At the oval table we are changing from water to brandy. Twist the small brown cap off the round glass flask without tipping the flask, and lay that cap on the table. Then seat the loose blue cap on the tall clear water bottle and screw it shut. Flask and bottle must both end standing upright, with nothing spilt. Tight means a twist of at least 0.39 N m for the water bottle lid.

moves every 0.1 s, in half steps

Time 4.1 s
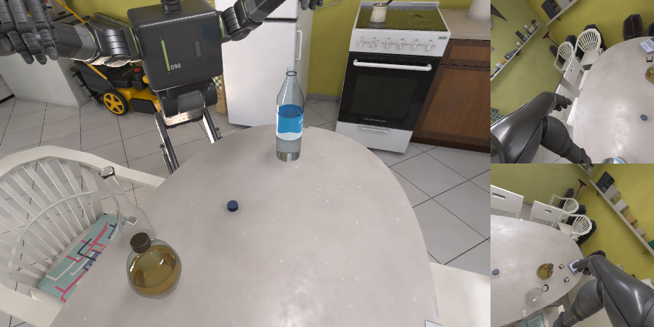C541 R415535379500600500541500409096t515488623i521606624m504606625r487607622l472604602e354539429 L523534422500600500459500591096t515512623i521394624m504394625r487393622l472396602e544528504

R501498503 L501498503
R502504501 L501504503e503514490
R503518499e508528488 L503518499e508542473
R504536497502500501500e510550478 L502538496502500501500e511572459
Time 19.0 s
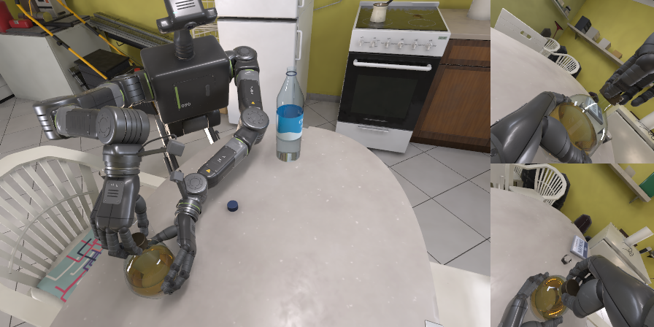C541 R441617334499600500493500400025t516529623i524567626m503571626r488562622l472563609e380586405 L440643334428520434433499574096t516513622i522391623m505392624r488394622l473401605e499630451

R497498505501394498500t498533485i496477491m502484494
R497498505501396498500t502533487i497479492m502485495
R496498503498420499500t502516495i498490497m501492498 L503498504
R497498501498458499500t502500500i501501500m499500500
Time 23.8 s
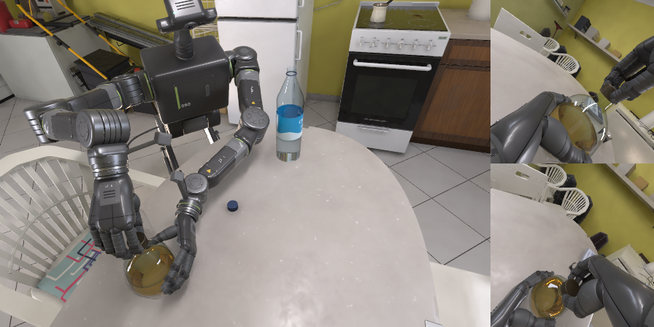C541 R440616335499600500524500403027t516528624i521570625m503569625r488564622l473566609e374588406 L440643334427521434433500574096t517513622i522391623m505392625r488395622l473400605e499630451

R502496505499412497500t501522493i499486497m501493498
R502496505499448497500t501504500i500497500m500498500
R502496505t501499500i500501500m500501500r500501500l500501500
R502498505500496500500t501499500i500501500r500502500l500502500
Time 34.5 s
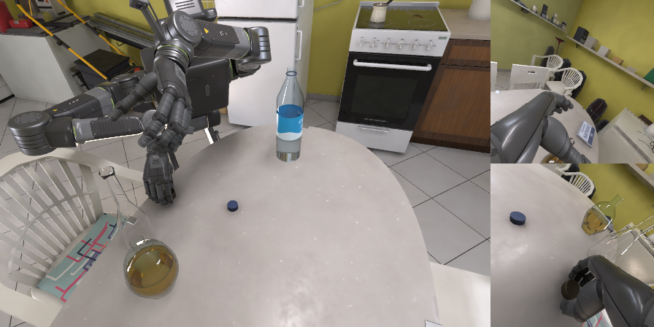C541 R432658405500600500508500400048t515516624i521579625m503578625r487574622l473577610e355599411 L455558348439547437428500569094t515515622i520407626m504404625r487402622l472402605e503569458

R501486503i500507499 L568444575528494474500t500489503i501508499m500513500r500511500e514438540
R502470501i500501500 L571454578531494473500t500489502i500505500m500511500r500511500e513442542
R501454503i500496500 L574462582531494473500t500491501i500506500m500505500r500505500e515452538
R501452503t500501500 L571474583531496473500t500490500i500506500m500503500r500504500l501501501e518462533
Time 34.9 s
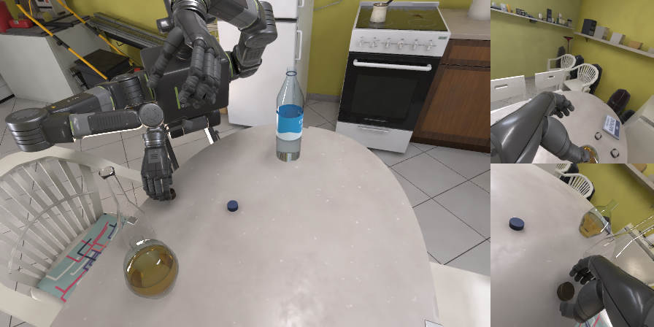C541 R432652405500600500508500400050t515515624i521581625m503579625r487578622l472581609e354597411 L469551363452569446425500566072t515502625i521414625m504416625r487413622l472403606e507557466

R501464503i500497500 L571486583531496473500t500488500r500504500
R502476501 L573494584531496473500t500489500l501504502
L572502585533498473500t500497500i500503500m500502500l500508503
R501494503 L568506581530498474500t501485500i500509500m500505500l500510502
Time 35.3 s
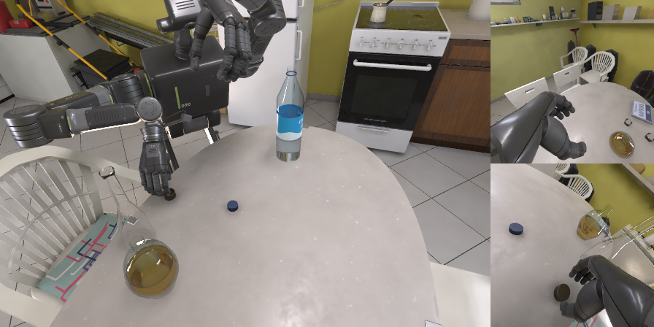C541 R433648405500600500508500400049t515515624i521579625m503579625r487578622l472581609e354594412 L484551380467587462424500565058t515492625i521419625m504418625r487417622l473409609e513552473

L559508575527498475500t500497500i500499500m500500501l500503501
L547508560522498482500t500488499i500503500m500502500l500504500
L532506540515500487500t500504500i500495500m500497500
L518504522510500494500t500504500l500503500
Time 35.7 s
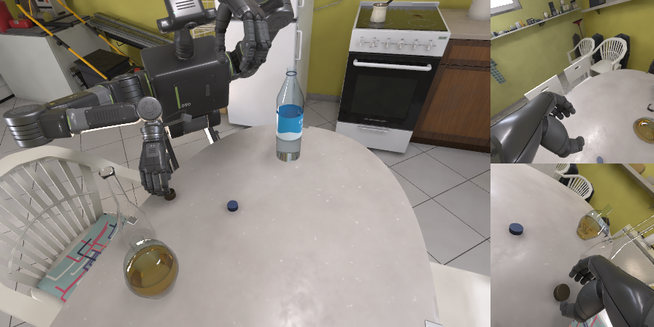C541 R433648405500600500508500400049t515515624i521579625m503579625r487578622l472581609e354594412 L492553391478594474423500564049t515484624i521420625m504419625r487417622l473415609e519549477

hold
L503498504
hold
hold
R501492503 L502494505
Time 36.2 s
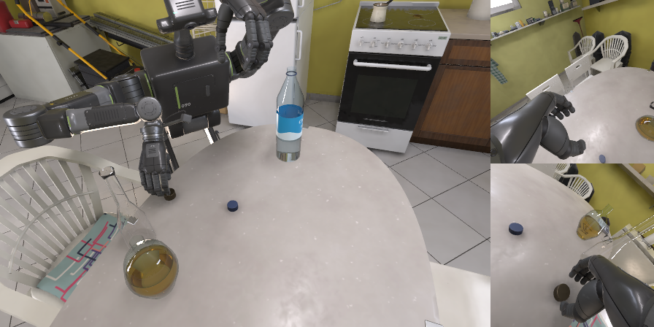C541 R432648405500600500508500400049t515515624i521579625m503579625r487578622l472581609e354594412 L493553391478594475423499564055t515488625i521418625m504417625r487417622l473415609e519549478

R501482503498500499500e499504502 L499482506498500499500e498500490
R501466503e497496507 L497464510e495492487
R498452504498500499500e496482513 L497450510498500499500e490480489
R498444504e497472516 L499442511e482472491
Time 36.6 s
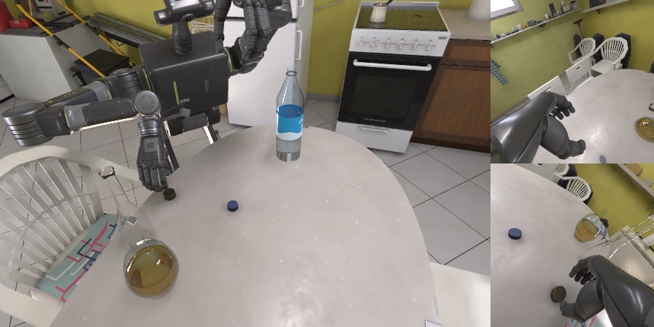C541 R432642405500600499508499400049t515515624i521579625m503579625r487578622l472581609e353593413 L492546393479594474423501564055t515488625i521418625m504417625r487417622l473415609e518547476

R501440503498500499500e498466514 L499440506498500499500e475468492
R502448501e498466514 L501448503e476468495
R502456501e498464514 L503458499e481468498
R501458503e498464514 L502460501e484466501
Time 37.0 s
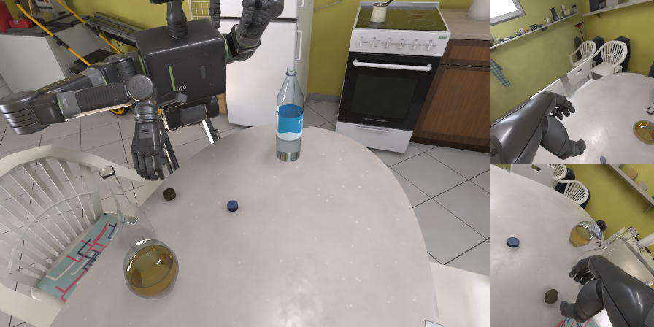C541 R432631405500600499508499400049t515515624i521579625m503579625r487578622l472581609e352585417 L492536393479594474423501564055t515488625i521418625m504417625r487417622l473415609e514540476

R501456503e498462513 L501456503e481464502
R501456503e498464513 L501458503e479466501
R501458503e498466513 L502460501e479468501
R501462503e499468511 L504464502e484468501
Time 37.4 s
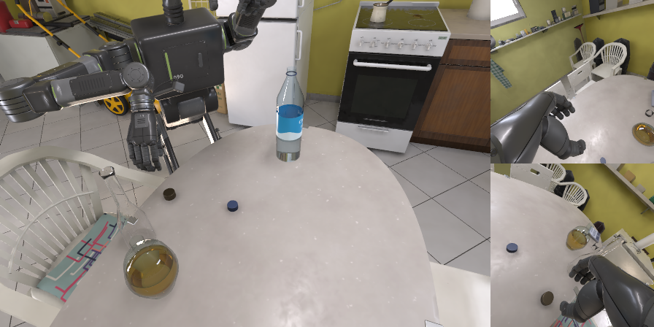C541 R432623405500600499508499400049t515515624i521579625m503579625r487578622l472581609e352578419 L492527393479594474423501564055t515488625i521418625m504417625r487417622l473415609e510533477

R502464501e499468511 L504464502e482468500
R502464501e499468511 L504464502e482470500
R501464503e499470511 L502466501e482470500
R501464503e499470511 L501466503500500500500e482468500
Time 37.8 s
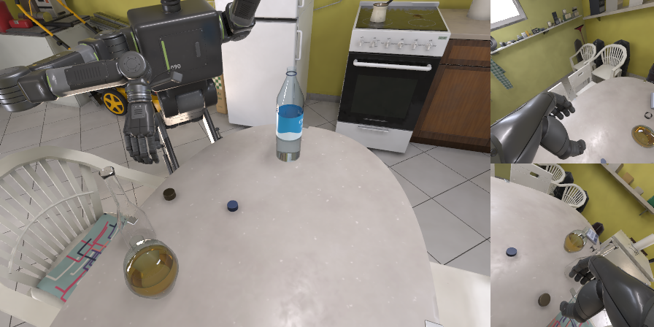C541 R432617405500600499508499400049t515515624i521579625m503579625r487578622l472581609e352572421 L493521392479594474423501564055t515488625i521418625m504417625r487417622l473415609e507527477

R501464503502500501500e500470509 L502466501e479468501
R501466503e500472509 L502468501e480470499
R502468501e500474509 L504470500e481470498
R502472501e500478509 L503474499502500501500e484476497
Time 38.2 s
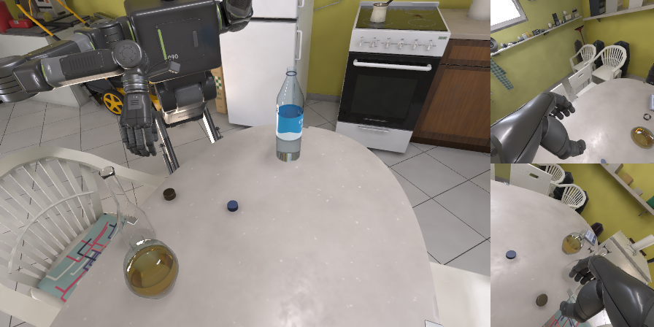C541 R432610405500600500508500400049t515515624i521579625m503579625r487578622l472581609e352566423 L493514392479594474423501564055t515488625i521418625m504417625r487417622l473415609e503521477

R501482503e500484509 L503484499e492486494
Re500496504 Le497498492
R502500501
R502498501
